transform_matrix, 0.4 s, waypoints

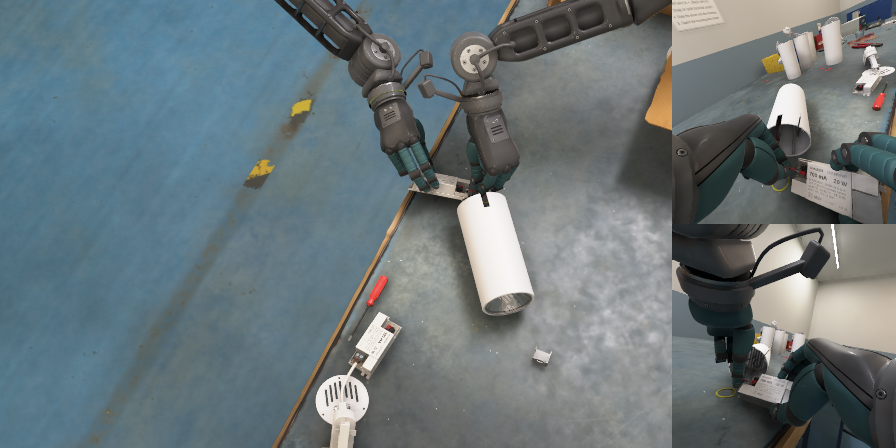R 471 200 33, 34 63 -69, 77 24 60, 34, tips 15 22 124, 23 71 125, 7 71 125, -10 43 56. L 461 281 28, 25 -5 -97, -58 -81 -11, 0, tips 11 -44 124, 17 -51 125, 6 -45 63, -10 -43 56. Base. Camera 1242 498 1352, -42 -27 -87, -42 90 -8
right matrix: -0.540 0.768 0.345 0.471 0.739 0.236 0.632 0.200 0.404 0.596 -0.694 0.033; gripper: 0.034; thumb: 0.015 0.022 0.124; index: 0.023 0.071 0.125; middle: 0.007 0.071 0.125; ring: -0.010 0.043 0.056
left matrix: 0.775 -0.579 0.253 0.461 -0.586 -0.808 -0.053 0.281 0.235 -0.108 -0.966 0.028; gripper: 0.000; thumb: 0.011 -0.044 0.124; index: 0.017 -0.051 0.125; middle: 0.006 -0.045 0.063; ring: -0.010 -0.043 0.056
base: 0.000 0.000 0.000

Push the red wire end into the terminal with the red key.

right matrix: -0.471 0.748 0.468 0.459 0.804 0.145 0.577 0.199 0.364 0.648 -0.669 0.034; gripper: 0.019; thumb: 0.017 0.051 0.115; index: 0.022 0.056 0.121; middle: 0.006 0.058 0.120
left thumb: 0.016 -0.053 0.121; index: 0.018 -0.041 0.121; ring: -0.010 -0.042 0.057
